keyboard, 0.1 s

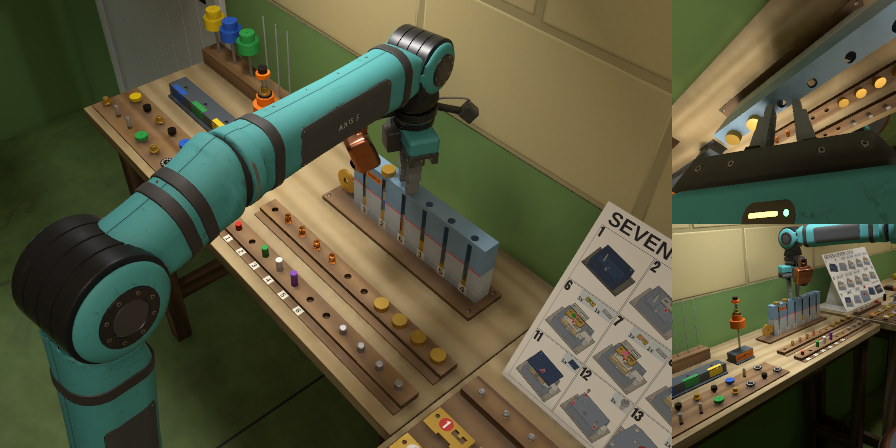R 109 741 863, 0 100 0, 26 0 -97, 24. Camera 885, -1 70 72, 100 1 0

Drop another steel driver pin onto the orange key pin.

> a9 r2 s17
